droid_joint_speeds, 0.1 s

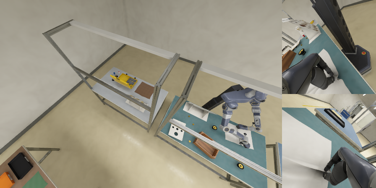R joints 13 52 -82 57 51 -35 4, 577 39 837, 4 4 -100, 72 69 5, 3, tips 14 21 124, 20 34 119, 6 45 63, -10 41 57, -22 41 51. L joints 53 44 -93 79 83 -92 -107, 341 147 837, -4 -3 -100, 72 69 -5, 0, tips 15 -27 124, 19 -39 121, 6 -45 63, -10 -42 56, -22 -42 51. Torso joints 671. Base. Camera 305 -1440 2501, -51 10 -86, 23 97 -3

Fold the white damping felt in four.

[0.08, 0.05, 0.02, 0.18, -0.05, -0.14, 0.07, 1.00, 0.000, 0.000, 0.000, 0.000, 0.000, 0.000, 0.000, 0.000, 0.000, 0.000, 0.000, 0.000, 0.000, 0.000, 0.000, 0.04, 0.05, 0.05, 0.15, 0.04, -0.09, 0.11, 1.00, 0.000, 0.000, 0.000, 0.000, 0.000, 0.000, 0.000, 0.000, 0.000, 0.000, 0.000, 0.000, 0.000, 0.000, 0.000, 0.000, 0.000, 0.000, 0.00]
